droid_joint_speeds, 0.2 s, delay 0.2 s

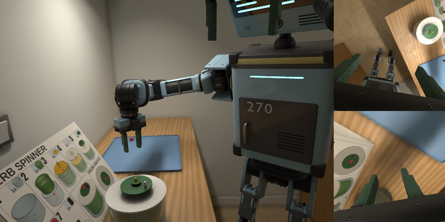R joints 76 65 -61 101 82 -99 131, 440 -400 159, 1 1 -100, -99 13 0, 46. L joints 142 -10 -118 25 -41 115 -145, 486 30 530, 1 0 -100, 0 -100 0, 110. Torso joints 512. Base. Camera 915 214 493, -72 -65 -25, -66 75 -5

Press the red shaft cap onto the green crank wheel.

[-0.31, 0.63, 0.01, 0.16, 0.15, 0.39, -0.39, 0.58, 0.00, 0.00, 0.00, 0.00, 0.00, 0.00, 0.00, 0.00, 0.000, 0.000, 0.000, 0.00]
